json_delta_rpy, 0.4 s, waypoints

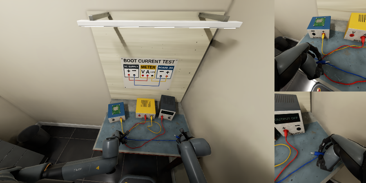R 392 -267 65, 15 42 -90, 61 -75 -25, 0, tips 17 34 107, 25 55 109, 6 45 63, -14 43 57. L 362 112 70, 10 -45 -89, -68 -68 27, 0, tips 16 -34 108, 25 -55 109, 6 -45 64, -14 -43 56. Base. Camera 132 5 743, 73 5 -68, 7 -100 0

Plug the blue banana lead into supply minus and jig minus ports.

{"right": {"position": {"x": 24.8, "y": 13.0, "z": 0.3}, "rotation": {"roll": 5.6, "pitch": 6.7, "yaw": -20.4}, "thumb": {"thumb_x": 2.7, "thumb_y": 12.2, "thumb_z": -5.0}, "index": {"index_x": -1.0, "index_y": -11.0, "index_z": -6.0}, "middle": {"middle_x": 0.0, "middle_y": 0.0, "middle_z": -0.1}, "ring": {"ring_x": 0.1, "ring_y": 0.1, "ring_z": 0.0}}, "left": {"position": {"x": 16.5, "y": 28.9, "z": 0.0}, "rotation": {"roll": -3.8, "pitch": 8.1, "yaw": 24.6}, "thumb": {"thumb_x": 2.0, "thumb_y": -12.0, "thumb_z": -6.0}, "index": {"index_x": -1.0, "index_y": 11.0, "index_z": -7.0}, "middle": {"middle_x": 0.0, "middle_y": -0.1, "middle_z": 0.0}, "ring": {"ring_x": 0.1, "ring_y": 0.0, "ring_z": -0.1}}, "base": {"forward": -0.1, "left": 0.0, "turn_left": 0.0}}
